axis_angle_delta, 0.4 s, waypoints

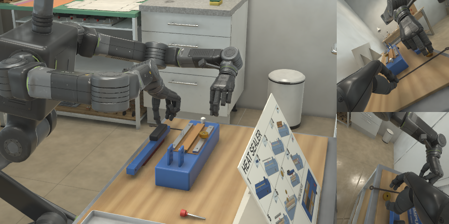R 436 69 56, 0 0 -100, 50 87 0, 39, tips 15 20 124, 24 74 125, 6 74 125, -10 40 66, -21 39 60. L 603 120 69, -6 -37 -93, 14 91 -38, 0, tips 13 -42 124, 24 -47 125, 6 -53 125, -10 -42 60, -22 -41 54. Base. Camera 736 -1506 753, -16 91 -39, 98 17 -1

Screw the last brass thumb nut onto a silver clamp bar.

right position: -0.1 -0.2 -2.0; rotation: -0.35 -0.63 0.70 0.6; gripper: 3.9; thumb: 0.0 0.1 0.0; index: 0.0 -0.1 0.0; middle: 0.0 -0.1 0.0; ring: 0.0 0.0 0.0; little: 0.0 0.0 0.0
left position: 0.0 0.0 0.0; thumb: 0.1 -0.4 -0.1; index: 0.1 -0.2 0.0; middle: 0.0 0.1 -0.1; ring: 0.0 0.0 -0.1; little: 0.1 0.0 0.0
base: 0.0 0.0 0.0
